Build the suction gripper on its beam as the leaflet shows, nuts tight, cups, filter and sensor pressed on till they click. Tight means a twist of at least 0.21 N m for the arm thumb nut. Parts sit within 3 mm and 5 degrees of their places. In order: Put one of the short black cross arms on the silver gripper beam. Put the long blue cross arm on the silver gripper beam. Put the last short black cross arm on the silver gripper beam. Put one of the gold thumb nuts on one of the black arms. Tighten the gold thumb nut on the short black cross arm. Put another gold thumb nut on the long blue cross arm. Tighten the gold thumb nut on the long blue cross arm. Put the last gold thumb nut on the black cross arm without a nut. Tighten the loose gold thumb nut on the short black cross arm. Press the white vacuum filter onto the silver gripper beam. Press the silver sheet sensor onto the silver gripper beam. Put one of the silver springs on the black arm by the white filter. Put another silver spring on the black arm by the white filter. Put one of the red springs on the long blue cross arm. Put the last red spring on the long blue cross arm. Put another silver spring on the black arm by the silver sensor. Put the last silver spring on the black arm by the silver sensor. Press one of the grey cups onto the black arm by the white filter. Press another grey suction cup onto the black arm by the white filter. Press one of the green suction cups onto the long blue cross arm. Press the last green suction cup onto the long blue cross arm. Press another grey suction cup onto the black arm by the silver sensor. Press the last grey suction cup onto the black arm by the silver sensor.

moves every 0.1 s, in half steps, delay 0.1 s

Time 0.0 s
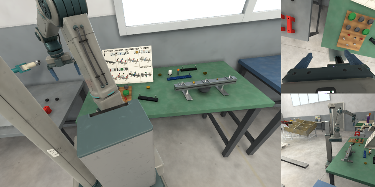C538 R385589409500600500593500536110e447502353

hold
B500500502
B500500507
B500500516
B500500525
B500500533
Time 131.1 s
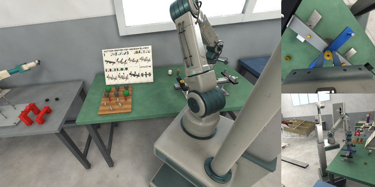C538 R599634443500600500432500427027e540520407

R501500498500604500500
R501500498500604500500
R501500498500604500500
R500500500500606500500
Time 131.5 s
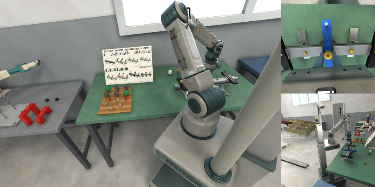C538 R599634443500600500400500496027e532527413

R498500499500582500500e469534522
R498500499500540500500
hold
hold
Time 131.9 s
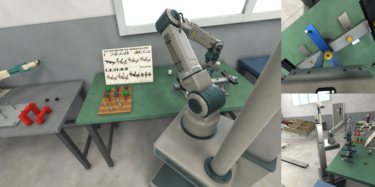C538 R599634443500600500409500542027e526533417

R498500499500498500514
R498500499500498500513
hold
hold
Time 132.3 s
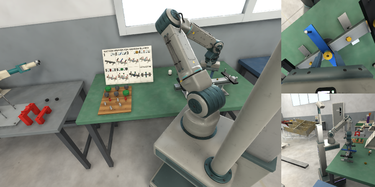C538 R599634443500600500409500542040e526533417

R501500498500494500500
R501500498500456500500
R502500501500418500500
R502500501500400500500
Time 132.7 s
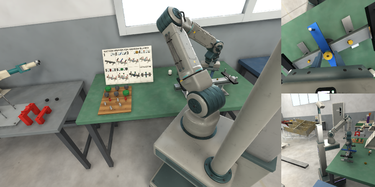C538 R599634442500600500402500521040e527532416

R500500500500396500500
R498498499500394500500
R500498500500394500500
R500500500500396500500
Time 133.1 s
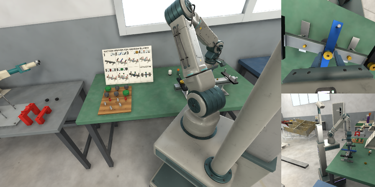C538 R599634443500600500411500454040e535524411

R500500500500396500500
R500500500500396500500
R500498500500396500500
R500498500500396500500e530484479
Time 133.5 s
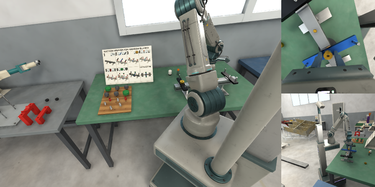C538 R599635443500600500469500405040e544518405

R500500500500394500500
R500500500500394500500
R502498501500396500500
R500500500500396500500
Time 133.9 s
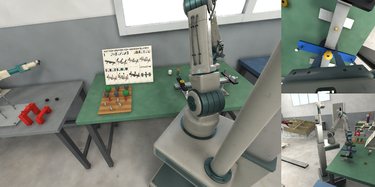C538 R599634443500600500546500411040e551514401

R500500500500396500500
R500500500500396500500
R500500500500396500500
R500500500500396500500
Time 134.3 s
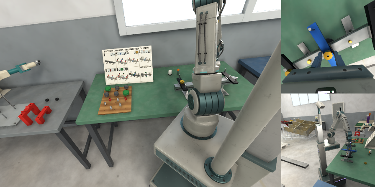C538 R599634443500600500598500479040e558512397

R501498498500396500500
R501500498500396500500
R500500500500396500500
R500500500501396498500
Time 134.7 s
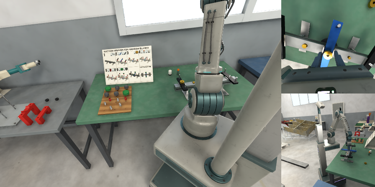C538 R599635442500600500584500554040e564511394

R500498500501394498500
R500500500500394500500
R500500500500396500500
R500500500500396500500
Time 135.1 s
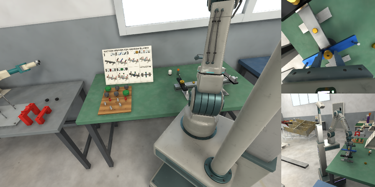C538 R599634443500600500521500598040e569510392

R500500500500404500500
R500500500500440500500
R500500500500478500500
hold
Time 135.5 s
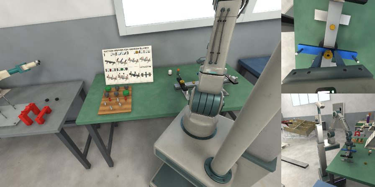C538 R599634443500600500467500594040e573510390

hold
R500500500500500500460
hold
hold
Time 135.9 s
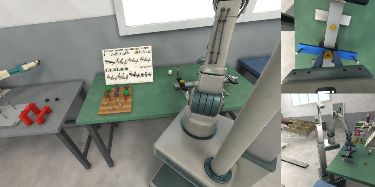C538 R599634443500600500465500594027e573510390

hold
R500500500500508500500
R500500500500548500500
R500500500500588500500
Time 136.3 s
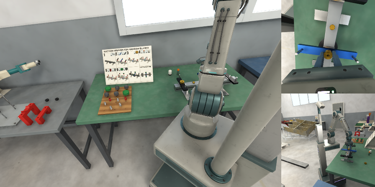C538 R599634443500600500467500594027e573510390

R500500500500608500500
R500500500500612500500
R500500500500612500500
R500500500502610501500e470504516
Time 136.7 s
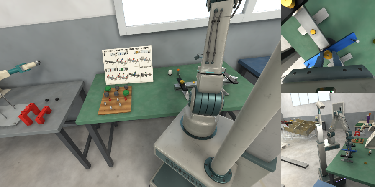C538 R599634442500600500548500588027e569510392

R499500502502610501500
R499500502502612501500
R499500502502612501500
R501500503500612500500
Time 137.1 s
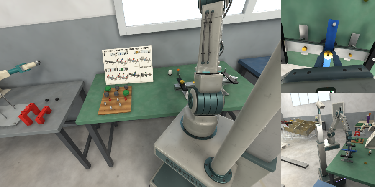C538 R599634442500600500597500523027e562511395

R501500503500612500500
R501500503500610500500
R501500503502610501500
R502500501502612501500
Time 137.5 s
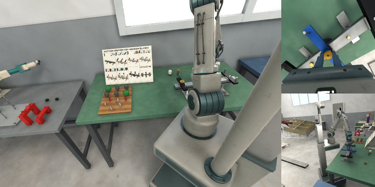C538 R599634442500600500588500453027e556513398

R502500501500612500500
R502500501500606500500
R502500501500582500500
R502500501500558500500
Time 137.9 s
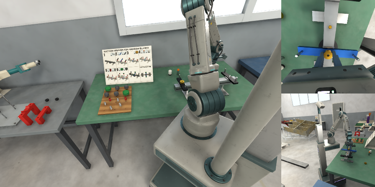C538 R599634442500600500518500402027e549515402

R502500501500544500500
R502500501500542500500
R502500501500542500500e481510511
R503500499500540500500
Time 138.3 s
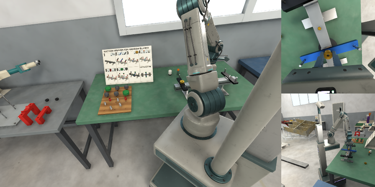C538 R599634443500600500483500401027e546517404

R503500499500540500500
R503500499500542500500
R503500499500542500500
R503500499500540500500
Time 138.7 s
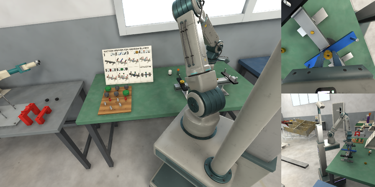C538 R599634443500600500454500411027e542519406

R503500499500530500500
R503500499500520500500
R503500499501516498500
R500500500500494500500
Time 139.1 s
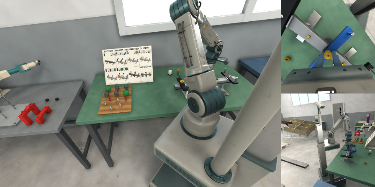C538 R599634443500600500439500421027e540521408

hold
hold
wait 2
R500500500500502500500
R500500500500504500500
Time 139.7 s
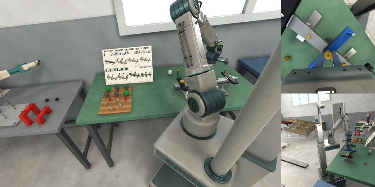C538 R599634443500600500440500420027e540520408

hold
hold
R500500500500508500500
R500500500500512500500
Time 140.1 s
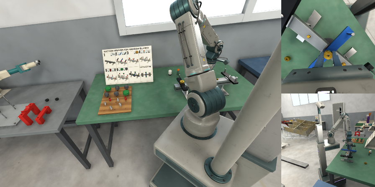C538 R599634443500600500439500421027e540521408

R500500500500510500500
hold
hold
R500500500500502500516
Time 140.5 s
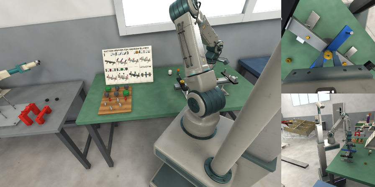C538 R599634443500600500435500424027e540521408

hold
hold
hold
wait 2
R501482498
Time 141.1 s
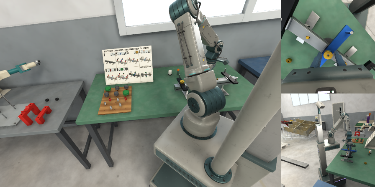C538 R599635443500600500435500424043e539521408

R502462501
R506452514500494500500
R513456533500486500500
R525474557500474500500
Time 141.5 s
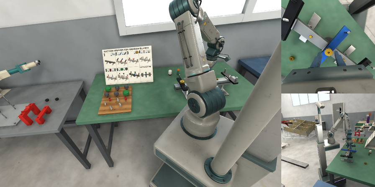C538 R599629443500600500435500424043e539519405

R534492575500462500500
R538510589500450500500
R538520593500440500500
R538528590500436500500
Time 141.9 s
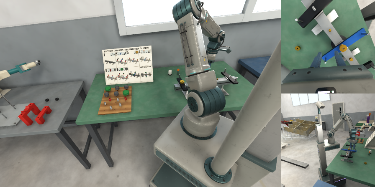C538 R605625456500600500454500411043e545524412

R538532589500434500500
R538534589502434501500
R538534589502434501500
R537538588503436499500
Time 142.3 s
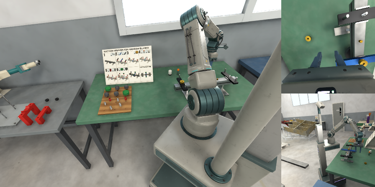C538 R614632478500600499506499400043e557535424

R536544585503440499500
R530548573503452499500
R525548557502464501500
R515542537502474501500
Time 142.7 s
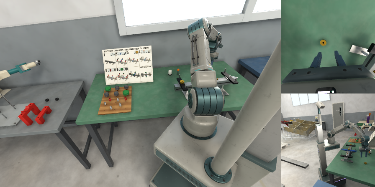C538 R622641496500600499547500412043e569551433

R508536520503484499500
R503520508
R499506502
R500500500500500500500
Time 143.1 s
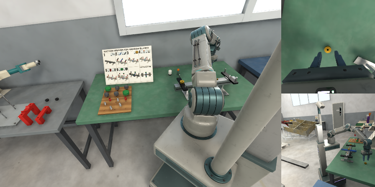C538 R624648501500600500558500419043e574559436

hold
hold
R498498499
hold
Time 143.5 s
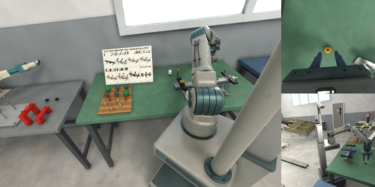C538 R625648501500600500558500419043e574559436

hold
R500514500
R500528500e496518507
R500542500
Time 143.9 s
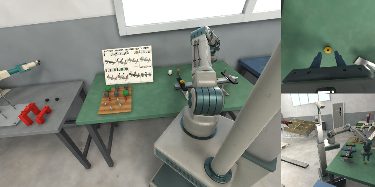C538 R624649501500600500558500419043e574559436

R500546500
R503540499
R501530498
R500516500
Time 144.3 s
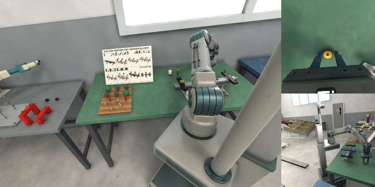C538 R625659501500600500558500419043e574565438

hold
hold
hold
R498500499500498500460
R498500499500498500460
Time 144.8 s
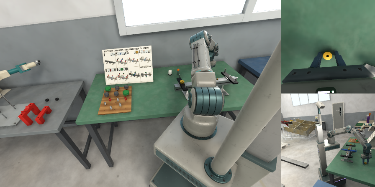C538 R625660501500600500558500419043e574566438

R500500500500500500469
hold
R500500500
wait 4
R500482500
R501460498500498500500
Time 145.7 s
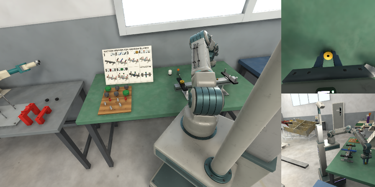C538 R624660501500600500559500419029e574566438

R503434490500488500500
R505418480500476500500
R509412464500464500500
R516416450500454500500
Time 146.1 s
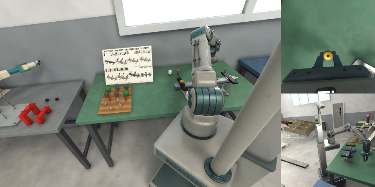C538 R625648499500600500566500425029e574557435

R521424435498446499500
R524432425498440499500
R525442419500438500500
R525448414500438500500
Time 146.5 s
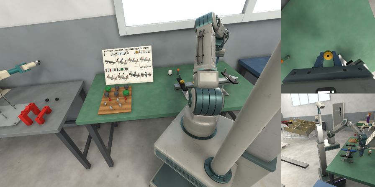C538 R629631486500600500590500456029e574540425

R526456412498438499500e508440444
R527462411498438499500
R529476411497444501500
R526492417497452501500
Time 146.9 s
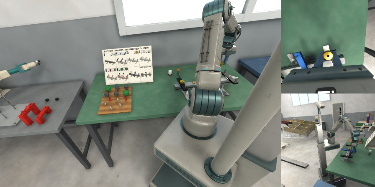C538 R634623470500600501600500495029e577526412

R520518434500462500500
R513536453500472500500
R509540473498480499500
R503534490500488500500
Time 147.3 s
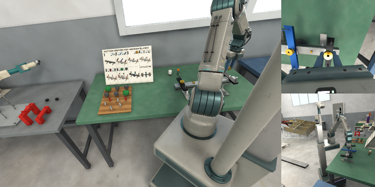C538 R639624452500600500595500530029e581521404

R500520500500494500500
hold
hold
hold
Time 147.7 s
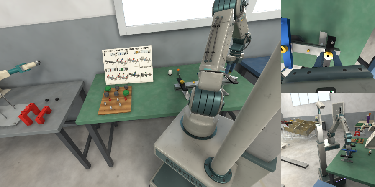C538 R639629451500600500593500536029e582522405

hold
R502500496
R502500492
R504500488
R505500489
R505502489
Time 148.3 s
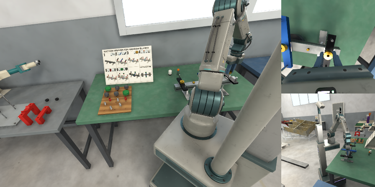C538 R640629450500600500593500536029e582522404

R504502491
R503502490
R503504490
R503506495
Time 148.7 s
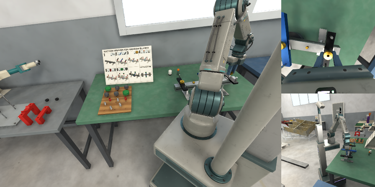C538 R641630447500600500593500536029e583521404

R501510498
R500512500
R500512500
R500510500
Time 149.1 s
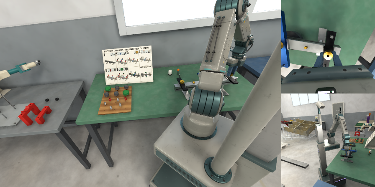C538 R641632447500600500593500536029e584522404

R500510500
R500510500
R500512500
R500518500
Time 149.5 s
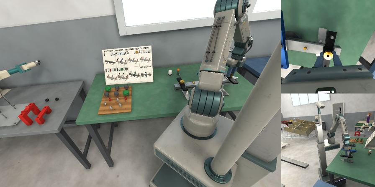C538 R641634447500600500593500536029e584523405

R500500500
hold
hold
hold
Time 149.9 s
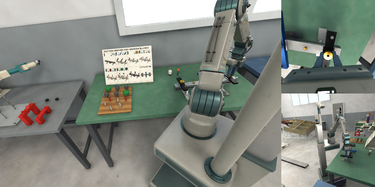C538 R641634447500600500593500536029e584523405

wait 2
R500500500500544500500
R500500500500586500500
R500500500500602500500
R500500500500604500500
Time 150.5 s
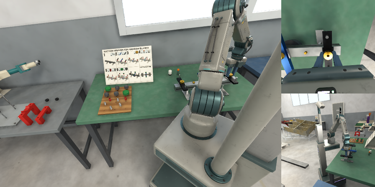C538 R641634447500600500600500505029e582523407

R500500500500606500500
R500500500500604500500
R500500500500604500500
R500500500502604501500
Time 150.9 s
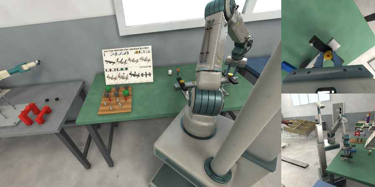C538 R641634447500600500580500441029e577526412

R498500499500604500500e472520529
R498500499500604500500
R497500501500606500500
R497502501500606500500
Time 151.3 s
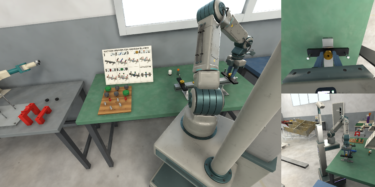C538 R641634447500600500506500400029e572530418

R497502501500604500500
R499502502500604500500
R499502502500604500500e475530528
R499502502500604500500
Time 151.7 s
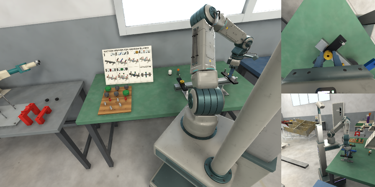C538 R641634447500600500433500425029e567535423

R499502502500604500500
R499502502500604500500
R499502502500604500500
R499502502500604500500e479536523
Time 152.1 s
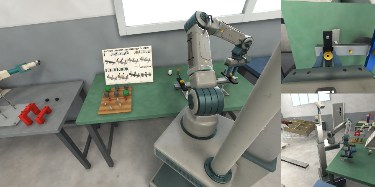C538 R641634447500600500401500484029e562541428

R499502502500604500500
R499502502500598500500
R499502502500562500500
R499502502500522500500
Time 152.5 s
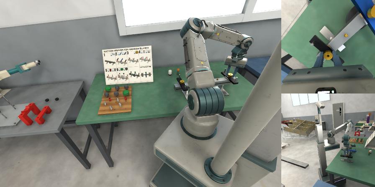C538 R641634447500600500424500565029e559548433

hold
hold
R500500500500500500500
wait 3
R500500500500500500514
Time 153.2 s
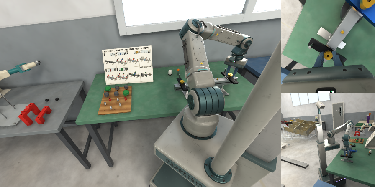C538 R641634447500600500431500572029e558549433

R500500500500500500512
hold
R500500500
R500500500500482500500
